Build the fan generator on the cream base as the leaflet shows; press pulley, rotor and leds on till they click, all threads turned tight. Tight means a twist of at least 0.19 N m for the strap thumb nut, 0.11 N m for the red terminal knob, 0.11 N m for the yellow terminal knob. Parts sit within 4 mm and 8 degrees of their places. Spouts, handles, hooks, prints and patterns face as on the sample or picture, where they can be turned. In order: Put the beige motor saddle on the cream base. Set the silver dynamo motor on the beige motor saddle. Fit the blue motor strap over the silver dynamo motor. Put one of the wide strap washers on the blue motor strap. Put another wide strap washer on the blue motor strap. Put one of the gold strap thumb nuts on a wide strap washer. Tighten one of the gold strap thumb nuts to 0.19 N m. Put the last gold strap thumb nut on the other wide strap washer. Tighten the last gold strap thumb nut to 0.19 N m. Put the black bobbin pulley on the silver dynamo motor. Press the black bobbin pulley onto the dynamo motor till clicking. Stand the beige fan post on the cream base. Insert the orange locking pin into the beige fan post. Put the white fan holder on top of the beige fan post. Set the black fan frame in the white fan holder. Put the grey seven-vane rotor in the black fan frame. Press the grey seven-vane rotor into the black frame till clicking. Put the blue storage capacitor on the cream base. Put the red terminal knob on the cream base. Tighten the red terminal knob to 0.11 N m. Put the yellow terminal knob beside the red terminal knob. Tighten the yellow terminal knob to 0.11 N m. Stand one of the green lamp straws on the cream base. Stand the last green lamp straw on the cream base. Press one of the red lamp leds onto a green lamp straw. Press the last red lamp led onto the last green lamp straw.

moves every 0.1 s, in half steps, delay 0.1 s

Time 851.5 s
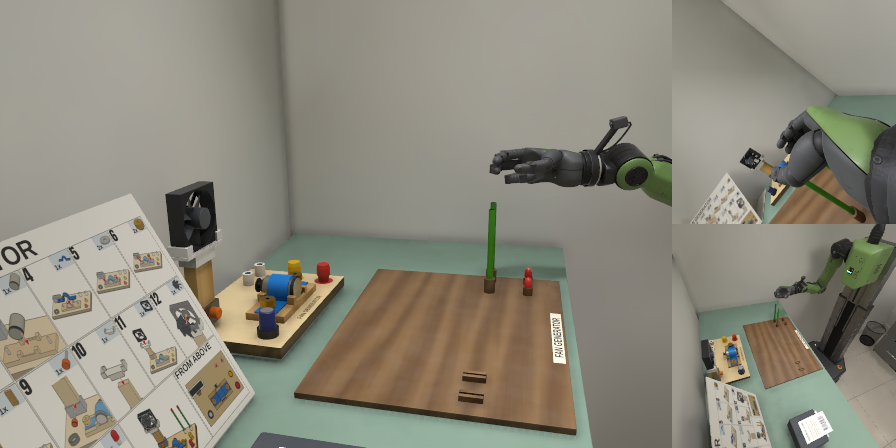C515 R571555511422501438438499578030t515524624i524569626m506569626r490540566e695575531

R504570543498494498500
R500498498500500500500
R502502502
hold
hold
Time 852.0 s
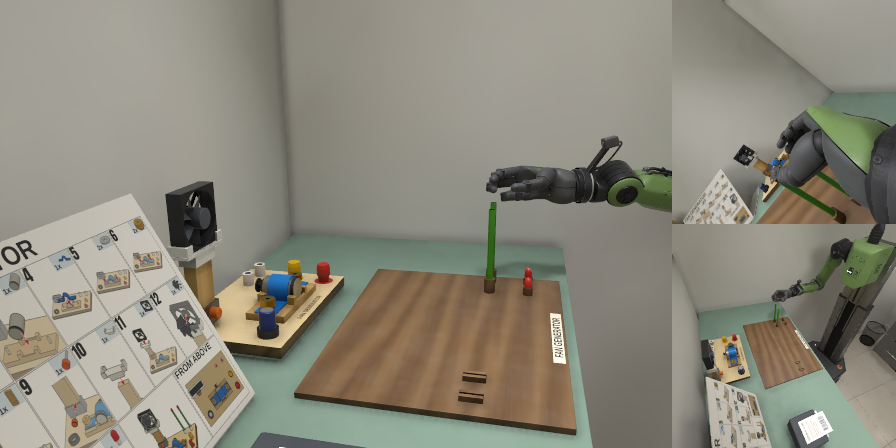C515 R571561514423501436436500577030t515524624i524569626m506569626r490540566e695574533

hold
R497504504493498509500
R495508507486494516500
R492512511479492523500
R492514515478490525500
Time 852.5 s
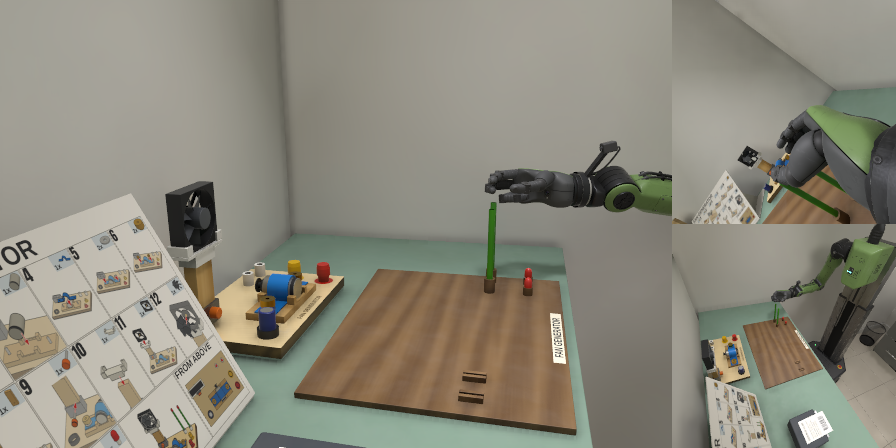C515 R570561515425492434434500575030t515524624i524569626m506569626r490540566e694574532

R492526517481492524500
R494538517485496518500
R497548510493502507500
R498550502503506496500
R497550494512510486500
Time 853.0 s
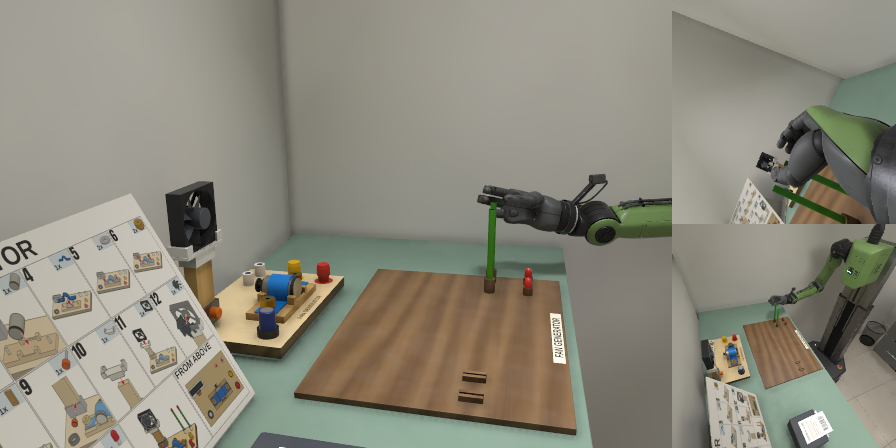C515 R569570519430473434432499573030t515524624i524569626m506569626r490540566e691576528

R495546491517512478500
R495536491517510476500
R495528493517508480500
R497520495514506484500
R498514498510504487500
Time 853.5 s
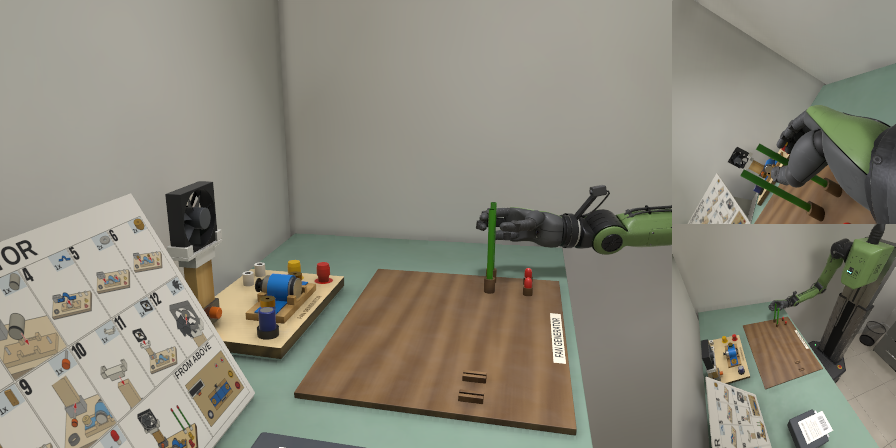C515 R567580517422494438438500579030t515524624i524569626m506569626r490540566e692577524

R500508500505502493500
R500502500
hold
Rt500505500i500494500m500495500
Ri500493500
Rt500505500i500493500m500494500
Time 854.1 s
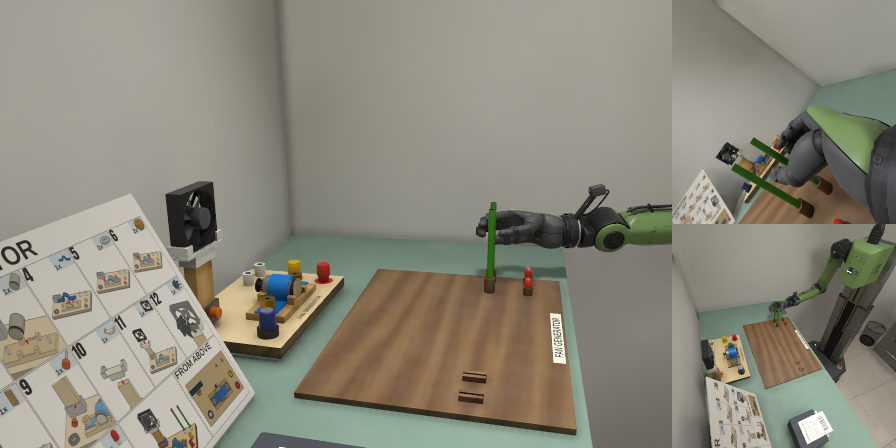C515 R567582517421500439439500579025t515526624i524566626m506567626r490540566e693577524

Rt500504500i500496499m500495500
Rt499500500m500499500
Rt500504499i500497499m500498499r500500499
Rt500502500i500501500m500499500r500501500
Rt500504499i500499500m500497499r500500499
Rt501507498i499497499m500496498r500500498
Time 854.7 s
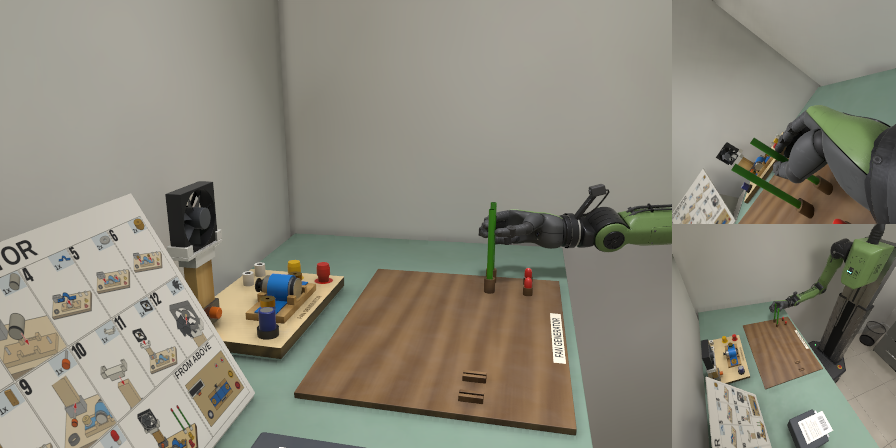C515 R567582517421500439439500579013t515533624i524560625m506561625r490540566e693577524

Rt500500501i500501500m501500500r500499500
Rt500498501m500502501r500500501
hold
hold
hold
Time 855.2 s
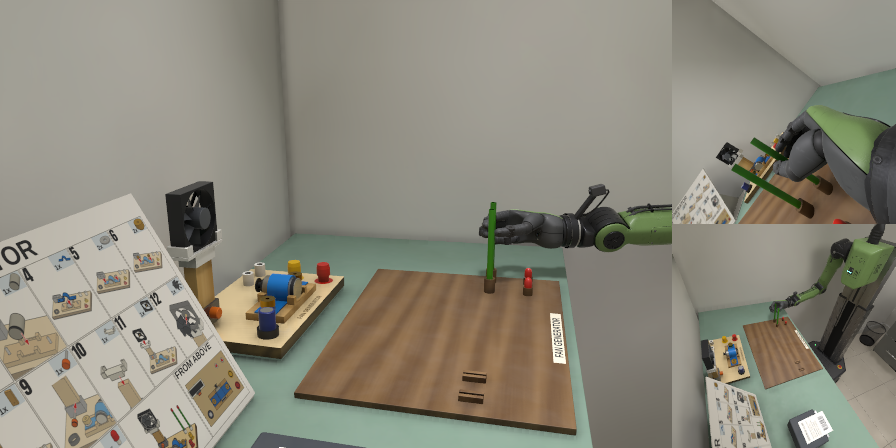C515 R567582517421500439439500579013t515533624i524561625m506561625r490540566e693577524

hold
hold
Rt500505500i500496500m500495500
hold
Rt500505500i500496500m500495500
